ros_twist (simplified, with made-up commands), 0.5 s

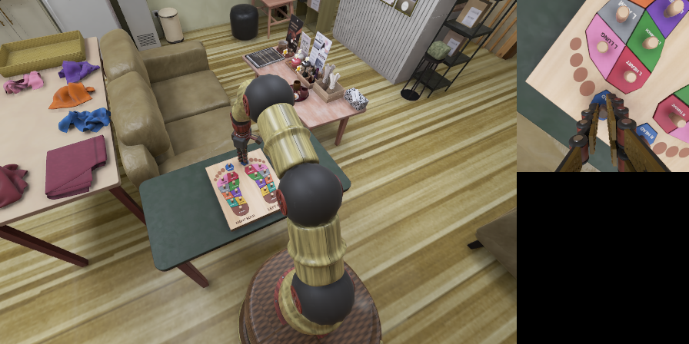R 681 -138 56, 0 0 -100, -62 78 0, 10. Base. Camera 43 154 967, 48 -28 -83, -50 -87 0

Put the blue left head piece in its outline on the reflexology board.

twist: {linear: {x: 0.000, y: 0.000, z: -0.002}, angular: {x: 0.00, y: 0.00, z: 0.00}}
gripper: {position: 0.021}
cmd_vel: {linear: {x: 0.000, y: 0.000}, angular: {z: 0.000}}
